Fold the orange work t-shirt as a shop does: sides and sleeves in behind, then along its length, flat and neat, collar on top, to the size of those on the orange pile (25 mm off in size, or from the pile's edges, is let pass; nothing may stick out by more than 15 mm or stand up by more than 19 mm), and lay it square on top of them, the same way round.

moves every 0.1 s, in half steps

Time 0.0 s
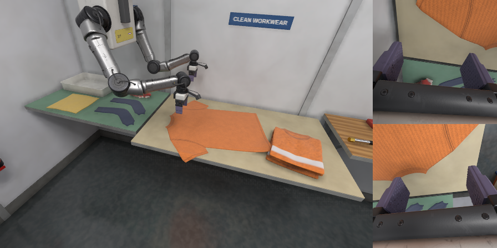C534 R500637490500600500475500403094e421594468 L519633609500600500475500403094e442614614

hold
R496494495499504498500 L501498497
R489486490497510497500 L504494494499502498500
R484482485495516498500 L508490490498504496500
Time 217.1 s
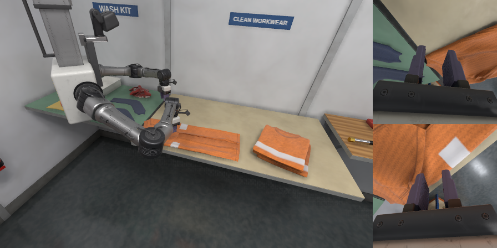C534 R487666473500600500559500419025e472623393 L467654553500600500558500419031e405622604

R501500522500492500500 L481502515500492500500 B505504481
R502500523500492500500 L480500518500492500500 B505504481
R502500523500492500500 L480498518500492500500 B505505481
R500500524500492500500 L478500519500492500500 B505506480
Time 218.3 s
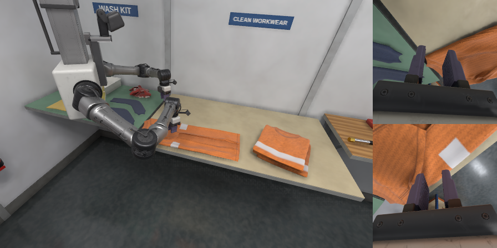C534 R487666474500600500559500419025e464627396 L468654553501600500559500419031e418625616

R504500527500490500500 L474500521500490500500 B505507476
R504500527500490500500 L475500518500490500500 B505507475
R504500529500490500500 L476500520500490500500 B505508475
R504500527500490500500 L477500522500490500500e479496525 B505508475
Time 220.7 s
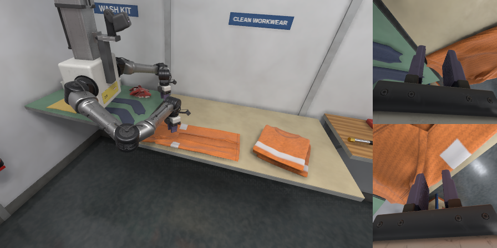C534 R487666474499600500559500419025e443629407 L467654554500600500559500419031e453626632

R510498517499494498500 L490500511500494500500 B500506483
R507498519500494500500 L490500511500494500500 B500506483
R504502518500494500500 L489500514500494500500 B501505484
R509502516500494500500 L492500512500494500500 B501505485
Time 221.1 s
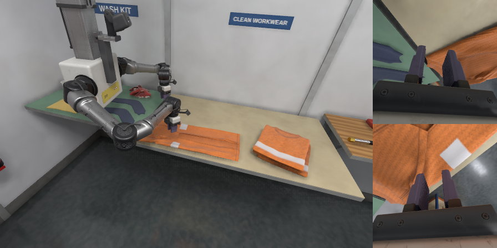C534 R487666474500600500559500419025e440629409 L468654554501600500559500419031e457625633

R508500514500494500500 L492500510500494500500 B501505486
R505500515500494500500 L492500510500494500500 B501505487
R504500514 L492500510 B500504488
R506500513500496500500 L493500508500496500500 B500504489
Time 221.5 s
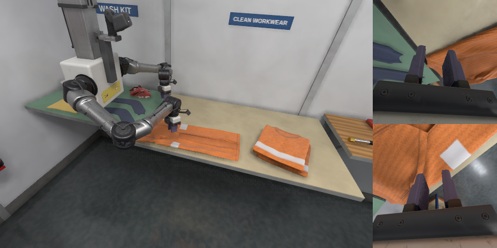C534 R487666475500600500559500419025e438629410 L468654554501600500559500419031e460625634

R504500509500496500500 L493500508500496500500 B501503490
R506500508500496500500 L497500508500496500500 B500503490
R506500508500496500500 L496500506500496500500 B500503491
R502500510 L492500506 B500503493
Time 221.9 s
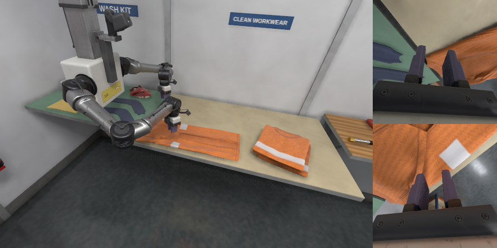C534 R487666474499600500559500419025e436629412 L467654554501600500559500419031e463625634

R504498509500498500500 L498500505500498500500 B500502494
R503500505500498500500 L497500503 B501501495
R503500503500498500500 L498500501500498500500 B500501496
L498500501 B499501497
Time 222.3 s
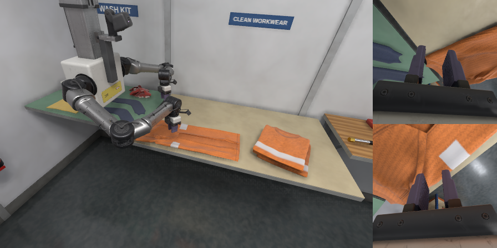C534 R488666474500600500559500419025e436629412 L468654554501600500559500419031e464625634

B500501498
L499500503
hold
R502500499
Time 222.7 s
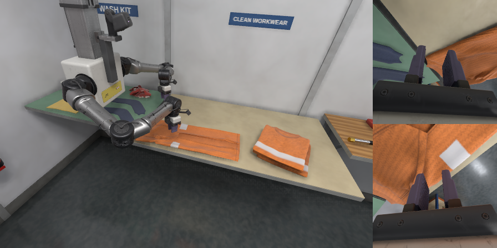C534 R488666475500600500559500419025e435629413 L468654554501600500559500419031e464625634

hold
hold
hold
R511500495499506498512 L519504489499506498506
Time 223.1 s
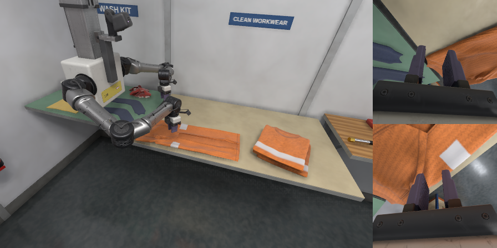C534 R488666475500600500558500419025e436629413 L468654554501600500558500419031e464625634

R521502488501514497500 L538508478501514497500
R527502483502518495500 L551510468501518497500
R531502481502520495500 L558512464500520496500
R533504481500522496500 L566516461501522493500
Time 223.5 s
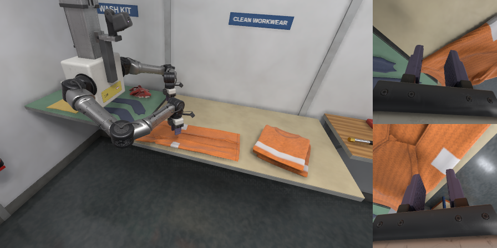C534 R494667471503600501546499411037e436629413 L480657547503600500546499411037e468626628

R537506481499524494500 L571516459501524493500
R541504479501526493500 L578516453501526493500
R544502476501528493500 L582518449501528493500
R545504473500530491500 L586518447500530491500
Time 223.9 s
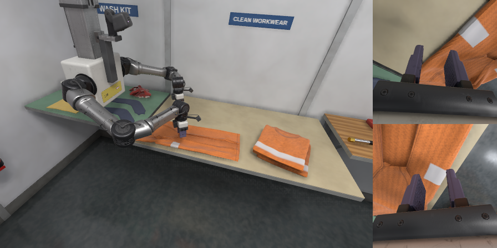C534 R502668467507600500530498405037e437629414 L495660538507600501530498405037e474628617

R547504474502530490500 L590518446500530491500e524492443
R547506474503530492500 L591520445500532491500
R549504473501532493500 L593520444500532491500
R547504474500532491500 L591520445502532490500
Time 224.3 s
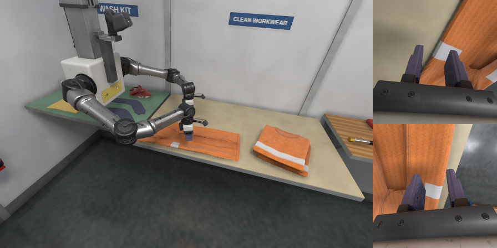C534 R513669461513599499506498400037e438629417 L515664526513599499507498400037e479627603

R547504472500530491500 L591518445502532490500
R545504473500530491500 L588518447500530491500
R544504476500528491500 L585520450500528491500
R543510478501524493500 L577522456501524493500
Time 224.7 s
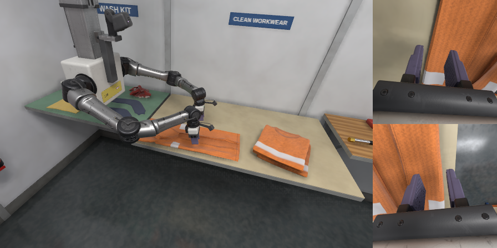C534 R524670455519598496481499402037e441629421 L536669514518598496482500402037e482626585

R542520481502518495500 L568528462500520496500
R543534483500510496500 L556540474500512496500
R541548488 L546548485
R536550492500500500500 L538548491499500498500
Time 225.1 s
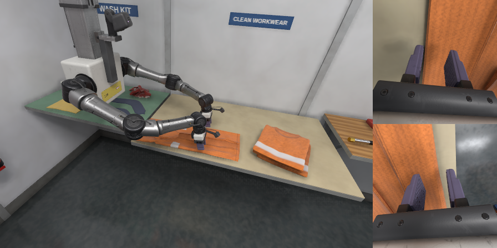C534 R533678451520598495475500403037e445630429 L548678509520598495474500403037e481627570

R531542495 L532540492
R518522496 L519524493
hold
hold
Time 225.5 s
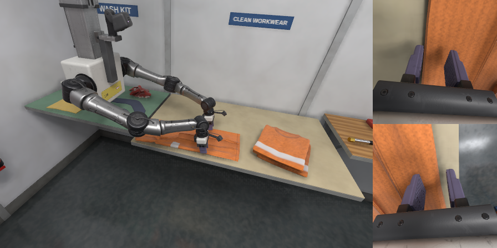C534 R536682450520598495475500403037e447631436 L551682508520598495475500403037e480628562

R500502500
hold
hold
R501506502 L500508500
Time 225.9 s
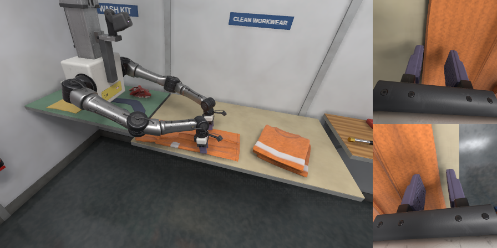C534 R536683450520598495475500403037e447631436 L551683508520598495475500403037e480628563

R499512503 L500514500
R500518504 L499518503
R500520504 L499520503
R501518506 L501520502
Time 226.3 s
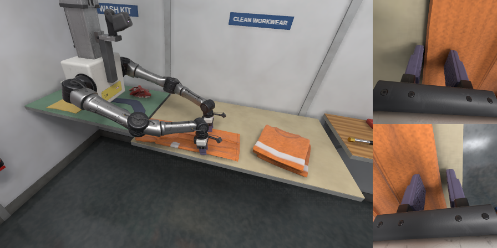C534 R536687451520598495475500403037e447632438 L551687508520598495475500403037e479630562

R502514504 L500514500
R501508502 L500508500
R500504500498500501500
L499506503
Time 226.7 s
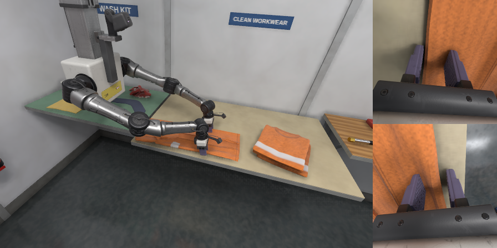C534 R537688452520598495475500403037e448633439 L551688508520598494475500403036e479631561

hold
hold
R498504501500500500464 L499506503502498499464
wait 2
L499506503500500500500
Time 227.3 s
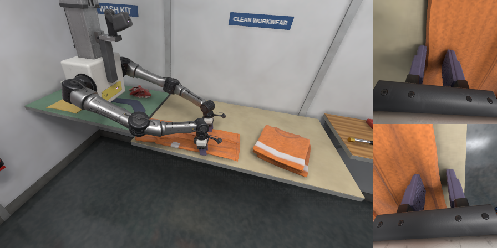C534 R537688452520598495475500403037e448633439 L551688508520598494475500403024e479631561

hold
hold
hold
L498508501
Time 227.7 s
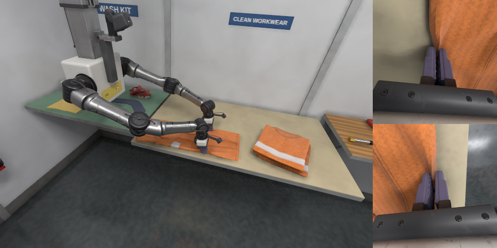C534 R537688452520598495475500403004e448633439 L552687508520598494475499403004e479631561

hold
R497506499
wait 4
R497504499
hold
hold
R491490500 L491494504
